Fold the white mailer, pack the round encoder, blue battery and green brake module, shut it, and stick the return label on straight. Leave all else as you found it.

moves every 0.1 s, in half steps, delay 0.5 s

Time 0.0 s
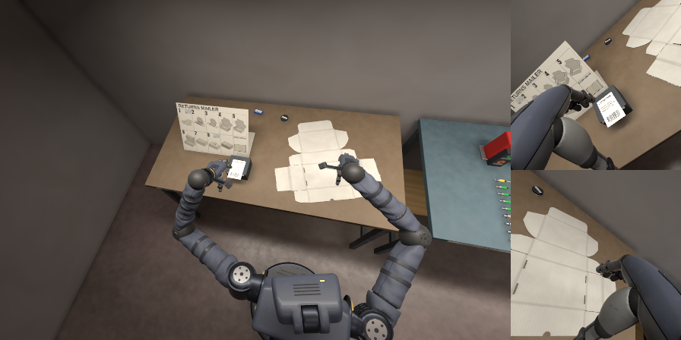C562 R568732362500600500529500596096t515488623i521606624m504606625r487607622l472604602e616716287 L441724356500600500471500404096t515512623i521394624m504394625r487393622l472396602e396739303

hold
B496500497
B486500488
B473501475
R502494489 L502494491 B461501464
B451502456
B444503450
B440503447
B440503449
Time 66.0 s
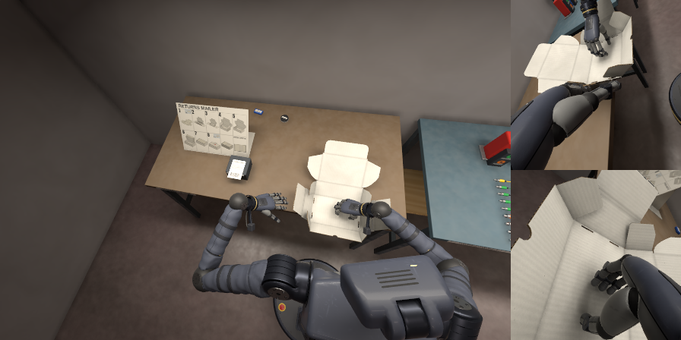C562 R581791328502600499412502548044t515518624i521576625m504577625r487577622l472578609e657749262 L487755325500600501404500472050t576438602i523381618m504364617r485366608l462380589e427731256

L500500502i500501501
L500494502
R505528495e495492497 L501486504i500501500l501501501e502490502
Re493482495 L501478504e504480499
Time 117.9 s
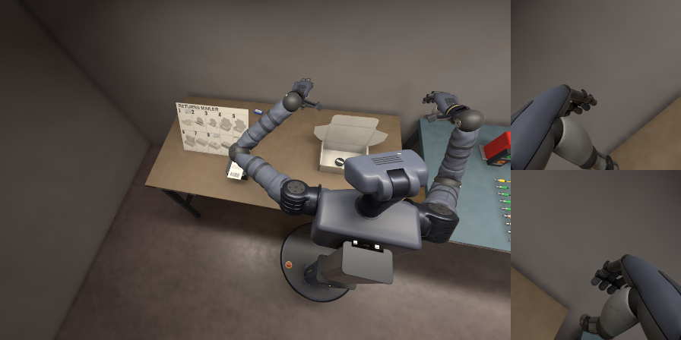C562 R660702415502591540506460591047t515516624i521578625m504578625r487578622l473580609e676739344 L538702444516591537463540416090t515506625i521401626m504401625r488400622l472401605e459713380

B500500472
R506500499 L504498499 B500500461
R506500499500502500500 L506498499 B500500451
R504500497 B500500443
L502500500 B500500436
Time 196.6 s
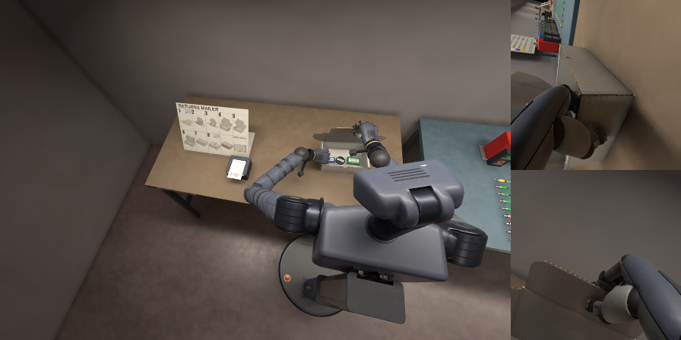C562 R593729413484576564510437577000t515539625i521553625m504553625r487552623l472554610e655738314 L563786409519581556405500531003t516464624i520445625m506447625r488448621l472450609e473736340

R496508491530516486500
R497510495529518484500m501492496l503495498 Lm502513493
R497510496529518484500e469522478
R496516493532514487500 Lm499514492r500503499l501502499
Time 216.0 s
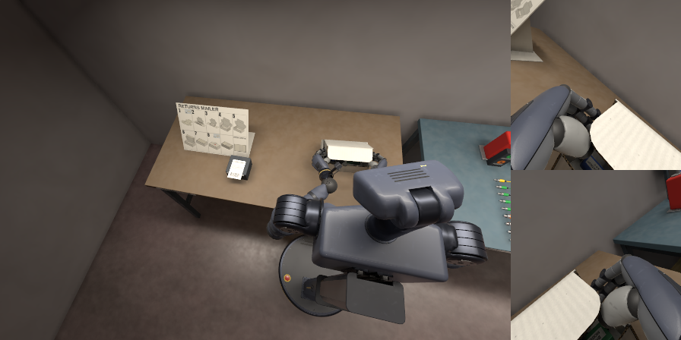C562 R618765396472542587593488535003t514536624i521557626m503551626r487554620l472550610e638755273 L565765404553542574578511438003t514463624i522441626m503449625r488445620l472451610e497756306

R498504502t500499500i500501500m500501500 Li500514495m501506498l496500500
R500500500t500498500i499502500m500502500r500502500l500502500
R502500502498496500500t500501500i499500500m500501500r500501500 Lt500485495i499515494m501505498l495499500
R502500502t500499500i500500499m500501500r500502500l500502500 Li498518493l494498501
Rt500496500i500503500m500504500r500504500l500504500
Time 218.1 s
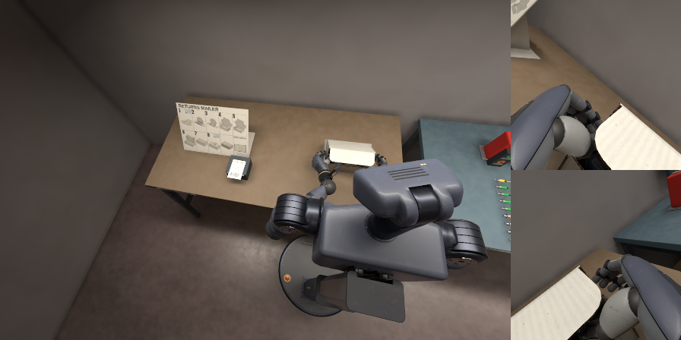C562 R617766390469541586592489538059t516508624i521582625m504583625r487583621l473585609e640754265 L566766404555541573577511437000t514463624i519447625m504450625r488445620l473451609e495756305

R556488513
R522494508
hold
hold
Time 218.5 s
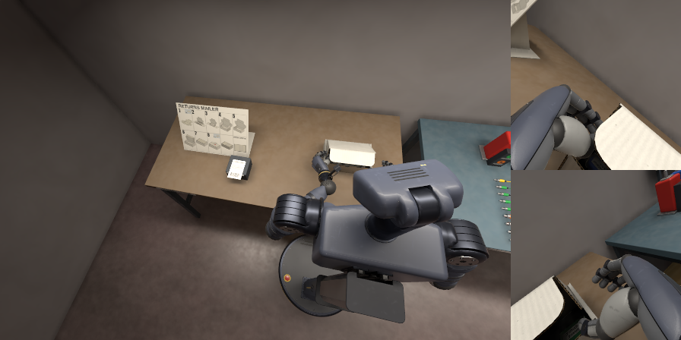C562 R628765381470541586592489538057t515511624i521582625m504583625r487583621l473585609e648749256 L566766404555541573576511436000t514463624i519447625m504450625r488445620l473451609e495756305

R511456506485482487500t500499500i500502500m500502500r500502500l500502500
R517412515473462475500t500496500i500505500m500504500r500505500e654400557
R498402523467454470500m500504500
R471410530465456470500l500501500
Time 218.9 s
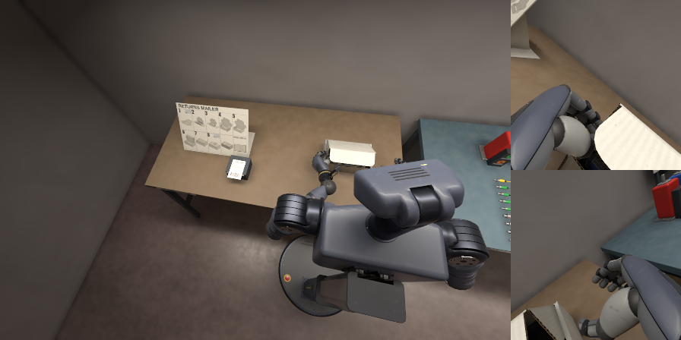C562 R639763383469541586592489538057t515511624i521582625m504583625r487583621l473585609e658745257 L566766404555541573576511436000t514463624i519447625m504450625r488445620l473451609e495756305

R436426535467456470500
R407448535468458472500l500501500
R394472531471462475500l500501500
R391490526475464476500l500502500e459504622
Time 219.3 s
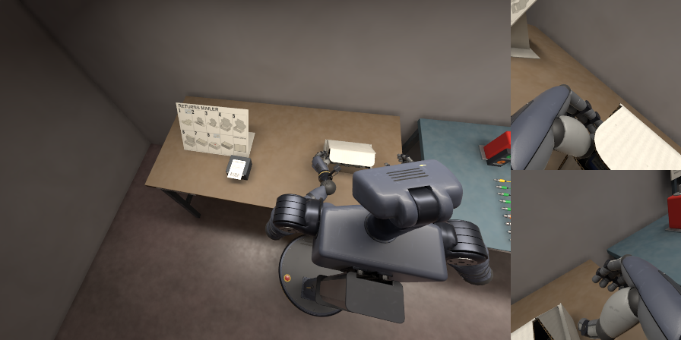C562 R641753384463552577584485552060t515510624i521584625m504584625r487585621l473586609e674735263 L566766404555541573576511436000t514463624i519447625m504450625r488445620l473451609e495756305

R388498522477466478500e446502619
R386502521478470480500e433504613 Lm500503499
R378508520482476483500e419508604
R375514519487482488500e410508591
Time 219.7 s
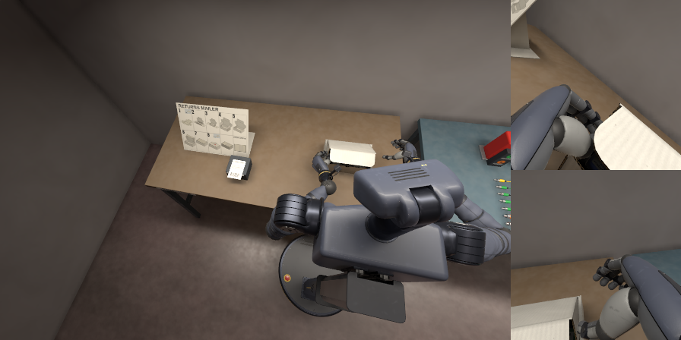C562 R628739390457577547559485579065t515507624i521587625m504587625r487588621l473588609e686722288 L566767404555541573576511436000t514463624i519447625m504450625r488445620l473451609e495756305

R389524516490484490500
R413532513490486490500
R449542508495492495500
R476548505 Lt499489497i501510496
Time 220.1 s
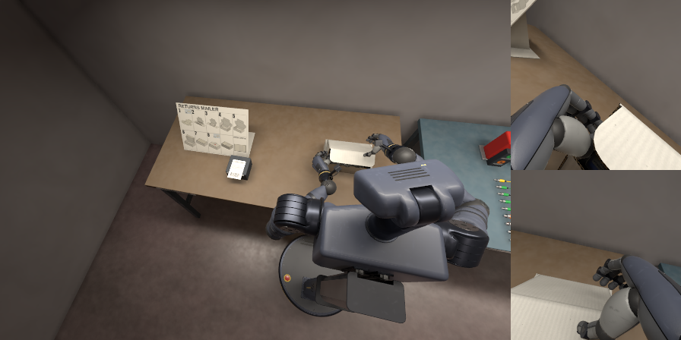C562 R604738394463590521535493593065t515507624i521587625m504587625r487588621l473590609e674723314 L566767404555541573576511436000t514463624i519447625m504450625r488445620l473451609e495756305

R494534501 L502500500t500496499i501503499m500501500
L504500499t500501500i500499500m500499500r500499500l500499500
R502500500500500500500 L506498499t500502500i499498500m500498500r500497500l500498500
L506498499t500499500i499501500m500500499r500499500l500499500
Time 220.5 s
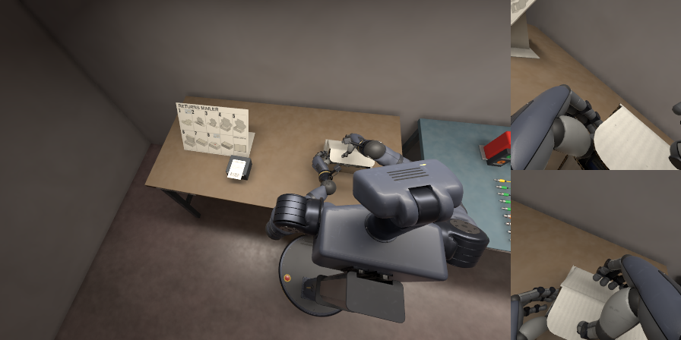C562 R580744397470595508522499597065t515507624i521587625m504587625r487588621l473590609e655725330 L566767404555541573576511436000t514463624i519447625m504450625r488445620l473451609e495756305

Lt500501500i499500500m500499500r500499500l500499500
Lt500506500i499495500m500492500r500494500l500493500
R500500500 Lt500515500i501484499m500480500r500490500l498480501
L500500500t500522500i501477499m500472500r500479501l498476501
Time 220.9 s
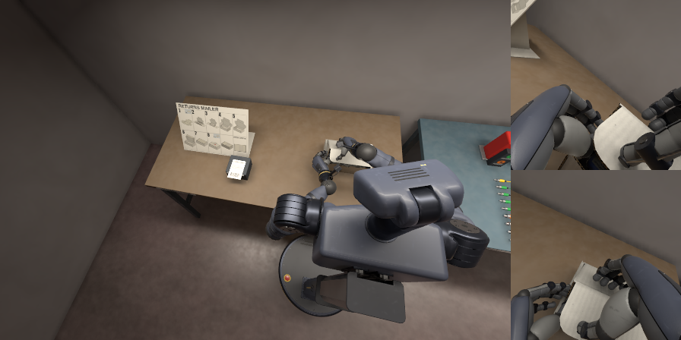C562 R577750398470595507521500598065t515507624i521587625m504587625r487588621l473590609e653728329 L566767404555542573576511436002t515464624i520446625m504449626r488445620l473451609e496756305

Lt500519500i502478500m500481500r500482501l499479501
Lt501510500m500488500r500487501l500487500
Li501495501r499493500l501490499
hold
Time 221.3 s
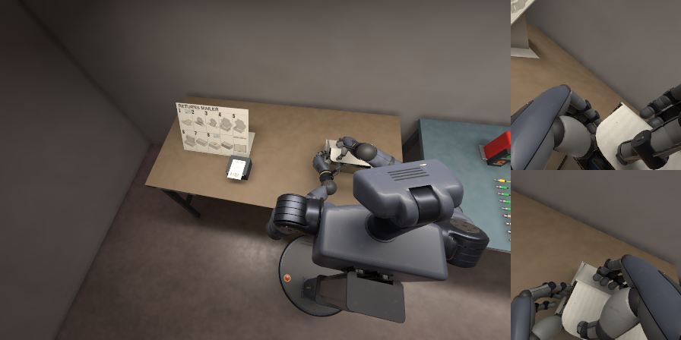C562 R577750398470595507521500598065t515507624i521587625m504587625r487588621l473590609e653727329 L567766404555542572576511436007t514466624i518443625m504446625r488442620l473448609e496756305

hold
L498500492r500499500
L488500462
L474500434t500504500i501497500m500496500r500496500l500496500e462494453
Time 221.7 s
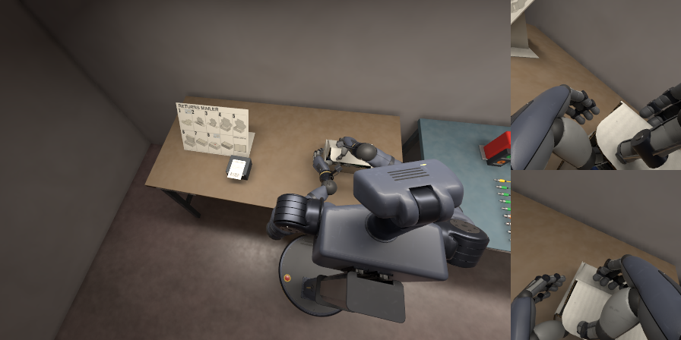C562 R577750398470595507521500598065t515507624i521587625m504587625r487588621l473590609e653728329 L567766404555542572576511436054t515488624i520418625m504421625r488421622l471421610e496756305

L452498444t500512500i501489500m500488500r500488500l501493499e443486460
L432496477500504500500t500520500i500481500m500480500r500482500l500487496e426478478
L420496518491520498500t500520498i500481498m501480499r500481500l500488495e391462516
L418494549483538495500t500512498m501487500l499489495e359436561
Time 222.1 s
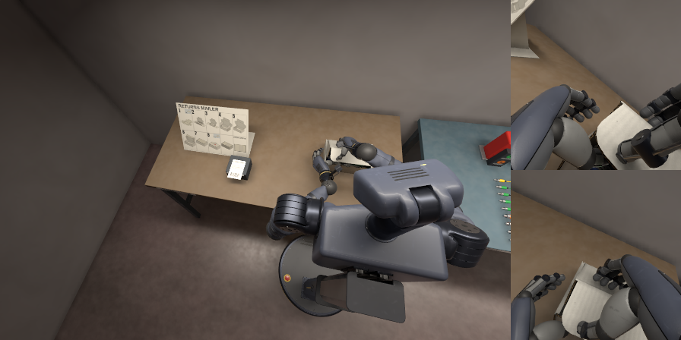C562 R577750398470595507521500598065t515507624i521587625m504587625r487588621l473590609e653728329 L567766403555542572576511436056t515488624i520417626m504418625r487418621l472416609e496756305

L434490568476550495500r500494500l499493496e358410598
L456490574474554493500m500499500e381390618
L476494566476550493500l500498499e415390615
L493500555478546494500e448398608
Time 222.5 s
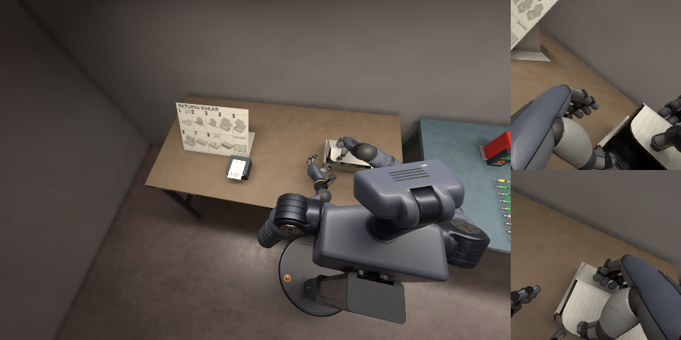C562 R577750398470595507521499598065t515507624i521587625m504587625r487588621l473590609e653727329 L557766393556542572575511435079t515500625i521405626m503406626r487406622l473408608e484753296

L496502542483538497500
L494502530489526498500
L500504518491518498500
L503504516492516500500
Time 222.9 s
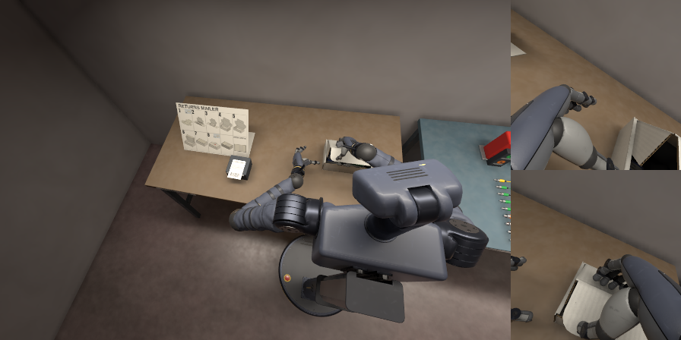C562 R576750398470595507521500598065t515507624i521587625m504587625r487588621l473590609e653728329 L544765405578548541549495413096t515512623i521398626m504393626r487393622l472396602e455735315

L503504516492516500500
Rm500499500 L503506516494516499500
L503506516494516499500
Rm500499500 L503504516491514498500
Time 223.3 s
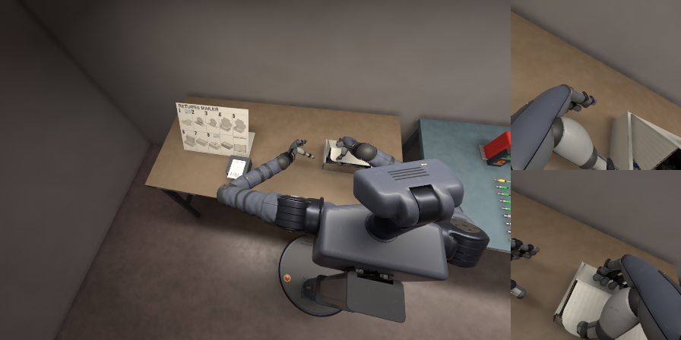C562 R577750398470595507521500598066t515507624i521587625m504587625r487588621l473590609e653727329 L543765413587548511522482404096t515512623i521398626m504394625r487393622l472395602e447716334

L503504516491514498500
Rm499498500 L503508514494516499500
L501508514494516499500
L503508514492516500500
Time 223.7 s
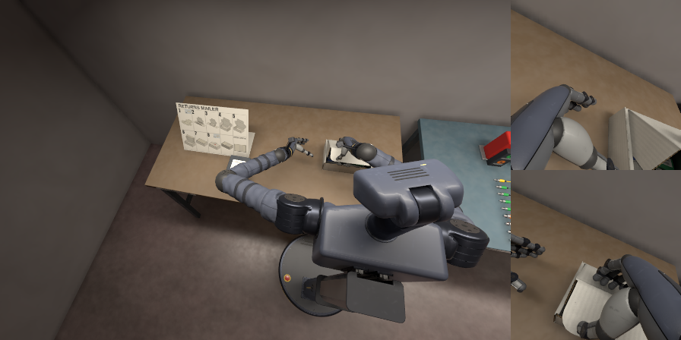C562 R577750398470595507521499598066t515507624i521587625m504587625r487588621l473590609e653727329 L544766416588547498510477403096t515512623i521398626m504394625r487393622l472395602e449706345

Rm500498500 L505508513492516500500
L507508513492516500500
L514514518489524498500e560504537
L523522524487532496500e581526539
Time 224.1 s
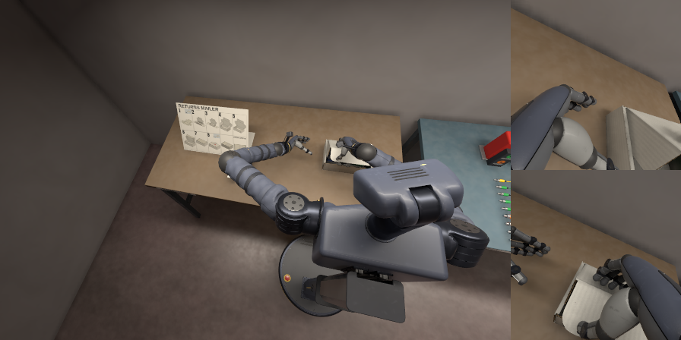C562 R577750398470595507521499598066t515507624i521587625m504587625r487588621l473590609e653727329 L544767419588544485498472404096t515512623i521398626m504394625r487393622l472395602e455692359

L527528525485536497500e595550534
L520518516489524498500e565540518
L507506505494508499500e525516505
hold
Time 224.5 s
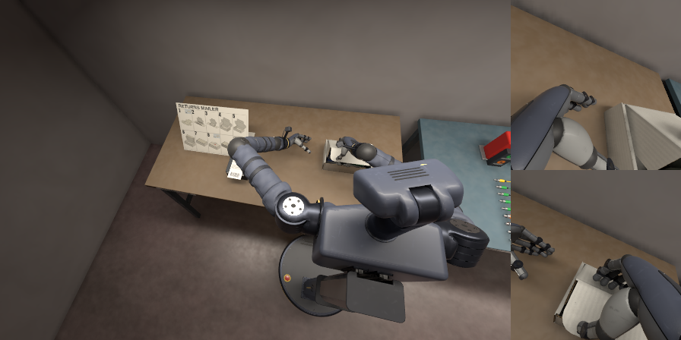C562 R577750398470595507521499598065t515507624i521587625m504587625r487588621l473590609e653727329 L545769422586542472486466407096t515512623i521398626m504394625r487393622l472395602e466685369

L500498498502500500500
hold
hold
L544504507508500498500e515518501
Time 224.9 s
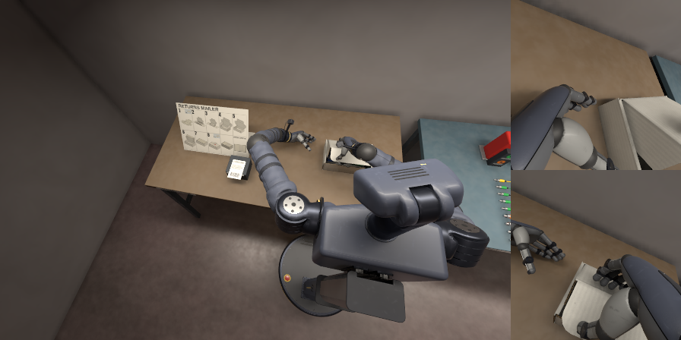C562 R577750398470595507521500598065t515507624i521587625m504586625r487588621l473590609e653727329 L550773426578536449465458416096t515512623i521398626m504394625r487393622l472395602e483693375

Rm500499500 L588506511516502497500e535530503
L598506499514504497500
L587504485509504496500
L556506474513502495500
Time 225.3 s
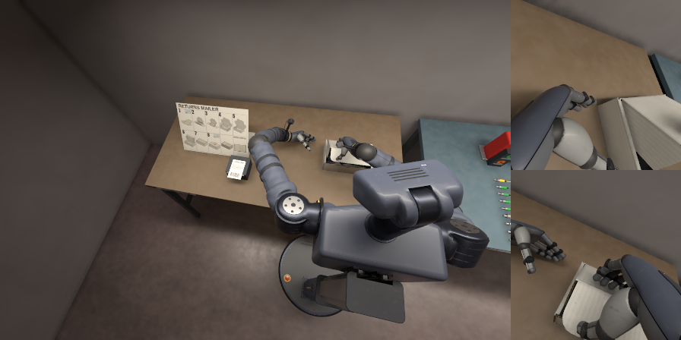C562 R577750398470595507521499598065t515507624i521587625m504587625r487588621l473590609e653728329 L550773425578536449464458417096t515512623i521398626m504394625r487393622l472395602e483693375

Rm500499500 L525508471520500496500
L504510479527498494500
R500500500502500500500t500501500i500499500r500496500l500497500 L498514488531500492500
R505506503514500497500t500508500i500495500m500498500r500493500l500493500 L497510495519500494500
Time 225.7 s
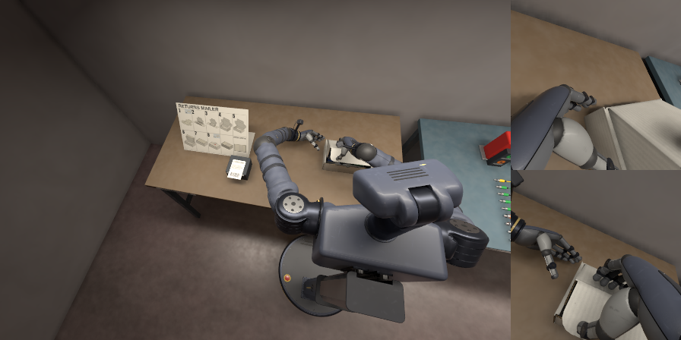C562 R577750398470595507521499598065t515507624i521587625m504586625r487588621l473590609e653728329 L564774427578538450462465414096t515512623i521398626m504394625r487393622l472395602e489697376

R509514504527500494500t500510500i500494500m500498500 L501508496508500498500t496499500i500495498
R509516504533502493500t500511500i500494500m500497500r500496500e513516475 Lt493499500i500496499
R505514503535502493500i500496500m500496500r500499500e511516475 Lt491499500
R503512505535500493500t500506499i500496500r500499500 Lt490498500
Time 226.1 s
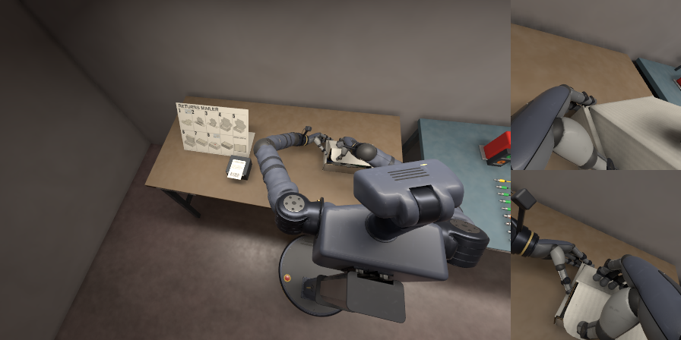C562 R577750398470595507521500598065t515507624i521587625m504586625r487588621l473590609e653728329 L572776422579543455460479411096t515512623i521398626m504394625r487393622l472395602e487701374

R502514508535500491500t500507499i500496500m500496499r500499500l500496500 Lt489498500
R502514510533500491500t500508499i500496500m500496499 Lt488498500
R502512510531502492500i500497500m500496500l500494500 L500508498t487498500
R502512508529504490500t500505500m500498500 Lt486498499
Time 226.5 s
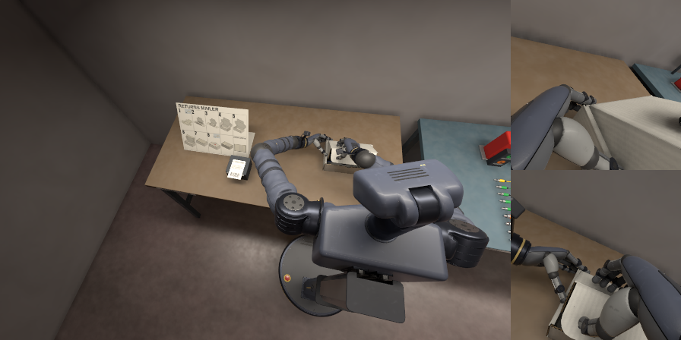C562 R578752399473594523521482596054t516513624i521581625m504584625r488581621l473583609e655730325 L572777421580544459460488409096t521513623i521397625m504394625r487393622l472395602e484704372

R502512508526504487500t499503500r500499500 Lt486498499
R500512508522504485500 Lt486497499
R499510506518506488500e485508499 Lt485497499
R501512506513506491500
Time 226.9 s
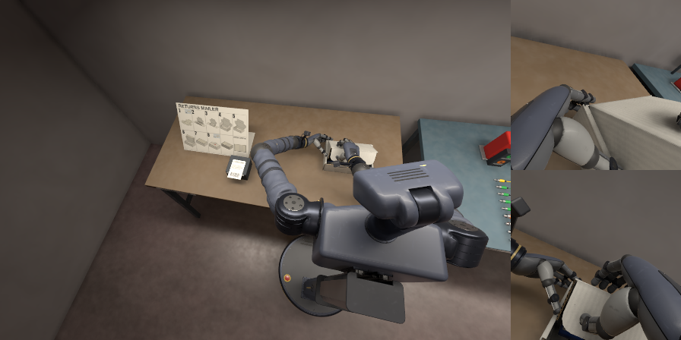C562 R578754401479586546519457588045t516518624i521576625m504579625r488580621l473580609e656734320 L572776421580544459460488409096t520513623i521394624m504394625r487393622l472395602e485704372

R502512508509504494500r500499500 Lt484497499
Lt484496499
hold
Lt483496499
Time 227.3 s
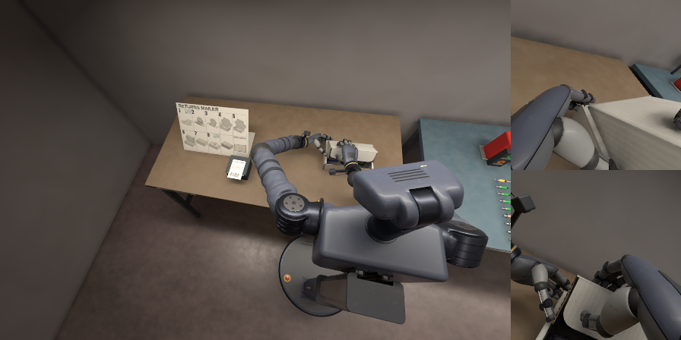C562 R578756402487577562517440578039t516521624i521575625m504577625r488580621l473576609e653738316 L572776421580544459460488409096t519513623i521394624m504394625r487393622l472395602e485704372

Rt499504500i500497500m500497500l500496500 Lt483495499
hold
R503508504502502498500 Lt484495499
R503518495507504495500l500499500 Lt485495499
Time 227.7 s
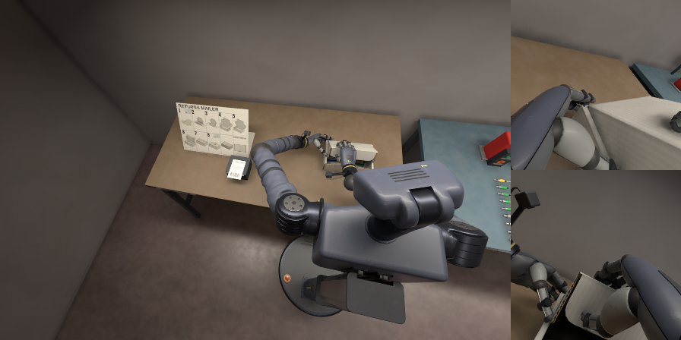C562 R578757402492573568516434573039t516522624i521575625m504577625r488579621l473576609e651739316 L572776421580544459460487409096t518513623i521394624m504394625r487393622l472395602e485704373

R504528487511506492500
R503530485510506490500t499504499i500496499m500497500
R504528489511504492500t499505499 Lt487495499
R502528491507504495500 Lt489495500
R503524493t499503500i500497500m500498500 L496508501t489495500
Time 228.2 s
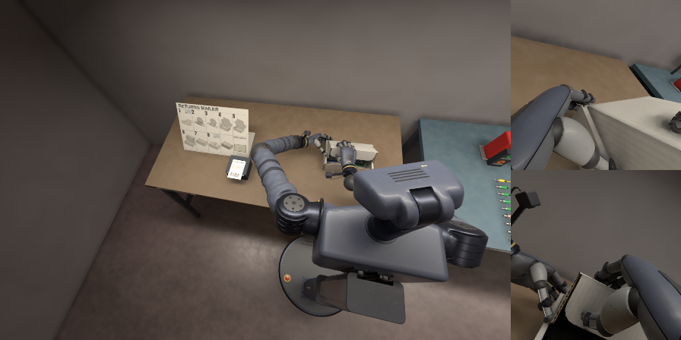C562 R578757402493573568516433573037t516523624i521574625m504575625r488579621l473573609e651739316 L572776421580544458460487409096t517513623i521394624m504394625r487393622l472395602e485703373

R505514495487498507500t500501500i500499500m500499500l500501500 L491494506t491495500
R507506495475492517500t500499500i500501500m500501500r500501500e529486500 L482480514
R509500492469490520500r500499500 L472474522502500500500t496498500
R506500491467490521500l500501500 L470474524t501502500
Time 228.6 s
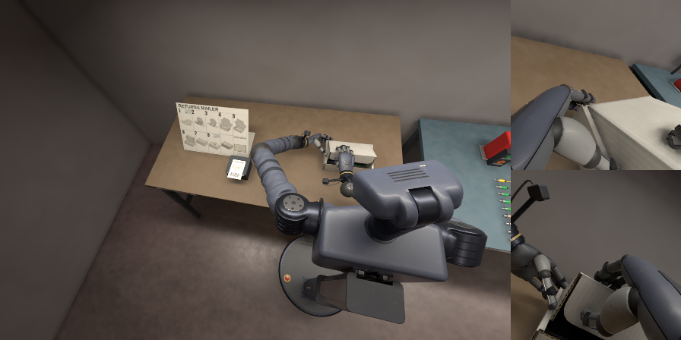C562 R578762399499567574514426566037t517523624i521574625m504575625r488579621l473573609e649742313 L572776421580544459460487409096t518512623i521394624m504394625r487393622l472395602e485704372

R502504487469492518500t500501500i500501500m500500499r500501500l500502500 L480482514t503504500
R499514484470494514500t500498500i500502500m500501499r500502500l500503500
R499526484477496509500l500503500
R498534488483498505500e502498502 L500500500t502501500
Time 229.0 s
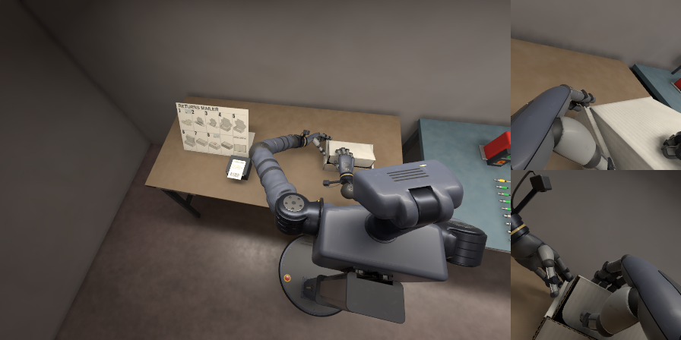C562 R578765397494572569516432572042t516520624i522576625m504577626r488579621l473574609e651742312 L570774422580545459460488409096t511508623i521394624m504394625r487393622l472395602e483702373

R498540492488500502500e498500500
R499534496492500502500r500498500
R499520496m500498500
R500506498r500497500
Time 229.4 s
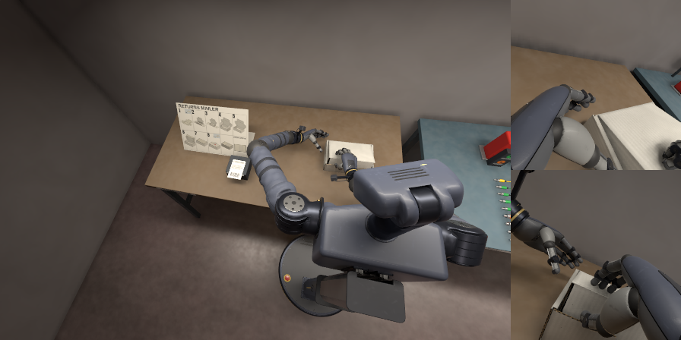C562 R578766394480584550518453586044t517520624i522577625m504581625r488581621l473576609e656739312 L566770425580545459460488409096t513511623i521394624m504394625r487393622l472395602e481699373

hold
R500502500r500496500
hold
Rm499498500r500495500
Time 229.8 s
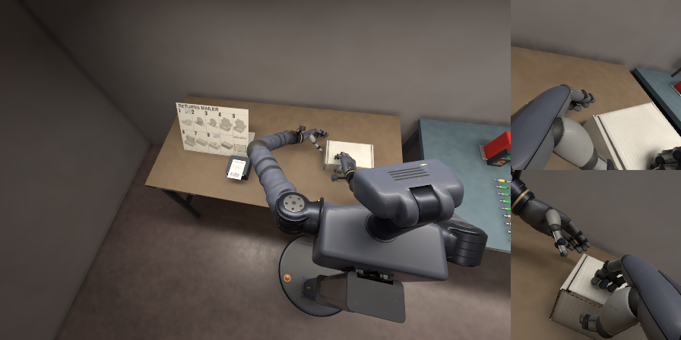C562 R578774392477588541519462591045t516519624i522578625m504580625r488583621l473578609e656739311 L566770425580545459460488409096t515512623i521394624m504394625r487393622l472395602e481699373

hold
hold
Rr500496499
Rm500500501
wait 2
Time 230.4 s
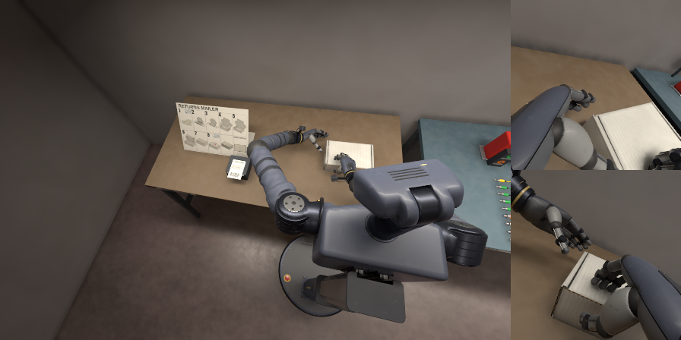C562 R578775392477588541519462591045t516519624i522578625m504579625r488581622l473578609e656739311 L566770425580545459460488409096t515512623i521394624m504394625r487393622l472395602e481699373

Rm501500500
hold
Rr500500501
hold
Rr499501501
Rm500499500
Rr499502500
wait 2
Rr500502501
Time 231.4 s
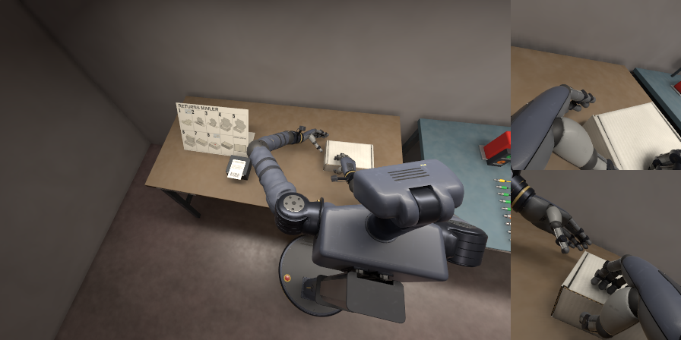C562 R578774391477588541519462591045t516519624i522578625m504579626r488578621l473578609e656739311 L566770425580545459460488409096t515512623i521394624m504394625r487393622l472395602e481699373

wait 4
R499482496 L461486508t500487501i500511501m500509500r500508500l500506503
R498464492t499503500i499496500m499496500r500496500l500496500 L420470510502500502500t500483501i500515501m500512500r500512500l500509505
R499462496498498498500t499504500i499495500m499495500r500495500l500495500 L403458503509496502500t500485501i500513500m500512500r500511500
R502472498495496495500m500495500r500495500l500495500 L404454489513494504500t500487500i500511500m500512500r500511500l500506503
R508480498493494493500t499503500i500496500m500495500r500494500l500495500 L405454476515494503500t500486500i500512500m500512500r500511500l501509503
R516484499490492492500t499503500i500496500m500495500r500494500l500495500 L410458469515494505500t500487500i500512500m500512500r500511500l501511502
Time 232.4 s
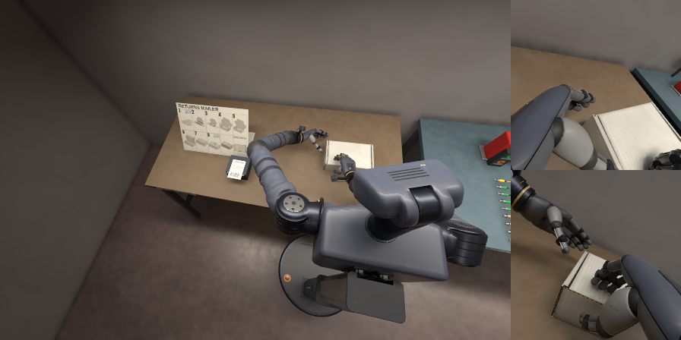C562 R578774391477588541519463591044t516519624i522578625m505578625r487581622l473578609e656739311 L565770425580544459460488409096t515512623i521395624m504394625r487393622l472395602e481699373

R526486497490492492500t500503500i500496500m500495500r500494500l500495500 L410470467518494507500t500489500i500512500m500512500r500511500l500511501
R532486496490492492500t500503500i500496500m500495500r500494500l500495500e535470511 L407482466520492506500t500491500i500512500m500512500r500512500l500512500
R537488493488490492500t500504500i500496500m500495500r500494500l499495500 L407490466524490507500t500492500i500505500m500512500r500512500l500512500
R545490493488490492500t500504500i500496500m500495500r500494500l499495500 L407494464528490509500t500498500i500505500m500505500r500507500l500511500
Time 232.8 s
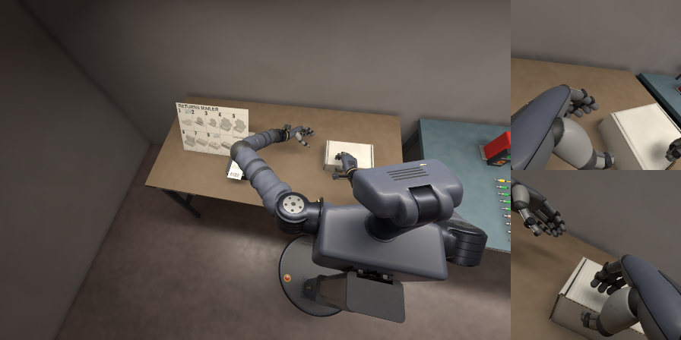C562 R578767390478590538516465592036t516522624i521573625m504573625r487576622l473573609e657738313 L544761425580549465463494407065t515492624i521413625m504411625r487409622l472405607e466691367

R553490491490492492500t500504500i500496500m500495500r500494500l500495500 L407494462530488508500t500498500i500503500m500505500r500506500l500505500
R562490492490492492500t500504500i500496500m500495500r500494500l500495500 L406496460530488508500t500498500m500501500l500503500
R567492491488492492500t500504500i500496500m500494500r500494500l500495500e554452483 L406496458528488509500t501486497i500507498m500504499
R573492489488492492500t500504500i500496500m500494500r500494499l500495500e557448478 L406496458528488509500t500497499i500503499m500501499
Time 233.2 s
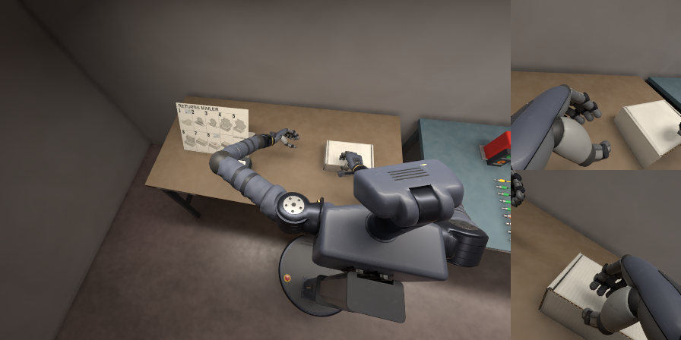C562 R584765389482594530508471595027t515525624i521568625m504566625r487568622l473566609e663732315 L523756418579557478469506405036t515478624i521429625m504426625r487424622l473421609e447685353

R581494488490490492500t500504500i500496500m500494500r500494499l500495500e557448468 L406498458530488508500t500502500i500499500m500501500
R587494489490490492500t500504500i500496500m500494500r500494500l500495500e556446462 L408500457531488510500
R593494487488492492500t500505500i500495500m500495500r500495500e554442456 L410500457533486512500
R599496486488492492500t500505500i500495500e549442451 L411504455537484511500
